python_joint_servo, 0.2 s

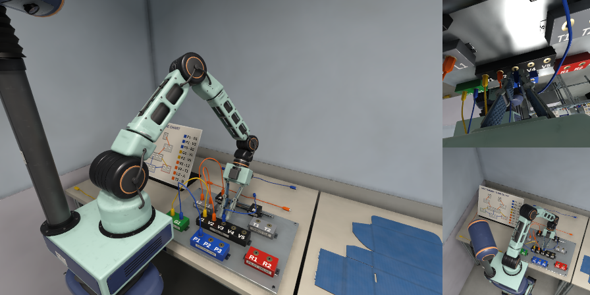R joints 1 43 -24 108 2 65 153, 311 -166 80, -58 -1 -81, 2 -100 0, 14. Torso joints 410. Base. Camera -251 -463 617, 80 46 -39, 51 -86 2
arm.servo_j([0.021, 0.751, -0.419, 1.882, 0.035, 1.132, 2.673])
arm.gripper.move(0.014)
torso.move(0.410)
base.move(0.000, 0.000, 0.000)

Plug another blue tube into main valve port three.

arm.servo_j([0.023, 0.763, -0.417, 1.881, 0.040, 1.119, 2.673])
arm.gripper.move(0.007)
